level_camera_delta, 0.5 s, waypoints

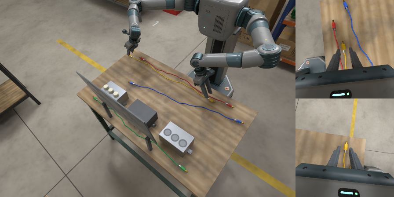R -260 981 1191, -32 90 29, 66 0 75, 34. L 282 981 711, 32 91 -28, -67 0 -75, 34. Base. Camera 1041, -9 81 58, 99 11 0

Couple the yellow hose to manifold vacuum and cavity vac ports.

R500503501 L502502500500499500490 B500500500
